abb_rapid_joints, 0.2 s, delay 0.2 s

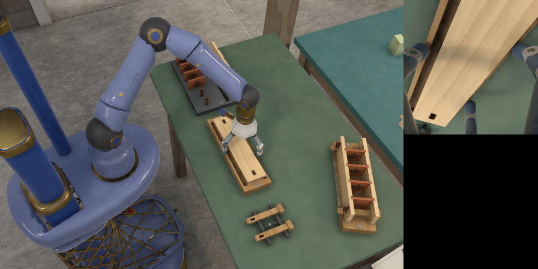R joints -15 42 -55 107 42 54 -47, 460 -198 38, 0 0 -100, 97 -23 0, 120, tips 0 -68 147, 59 34 147, -59 34 147. Torso joints 507. Base. Camera -102 -747 1153, 34 48 -81, 81 -59 -1
MoveAbsJ [-14.7,41.5,-55.2,107.0,42.1,54.3,-46.6], vmax, fine, tool0;
g_MoveTo 119.9;
Set_thumb [0.0,-67.9,146.5];
Set_index [58.7,34.2,147.0];
Set_middle [-58.9,34.0,146.5];
Set_torso [506.8];
Set_base [0.0,0.0,0.0];

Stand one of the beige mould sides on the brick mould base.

MoveAbsJ [-14.8,41.4,-55.2,107.1,42.0,54.2,-46.6], vmax, fine, tool0;
g_MoveTo 115.9;
Set_thumb [0.0,-64.9,146.5];
Set_index [54.6,32.2,146.1];
Set_middle [-55.9,33.0,146.5];
Set_base [0.0,-0.1,0.0];
